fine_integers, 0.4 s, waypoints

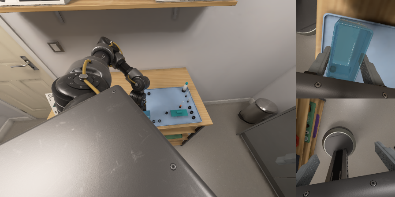R 408 -206 413, 0 0 -100, 0 -100 0, 110. L 265 362 86, 0 0 -100, 57 82 0, 55. Base. Head 52 54. Camera 96 58 753, 37 46 -81, 78 -62 0
40838,-20612,41256,31413,-26,3,11000,26548,36182,8572,-9423,-29956,-9,5541,0,0,0,8995,9401

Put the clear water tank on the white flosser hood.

40809,-20618,41269,31417,-25,7,11000,27450,38057,15229,-9420,-29966,-21,4553,4,7,0,8977,9402
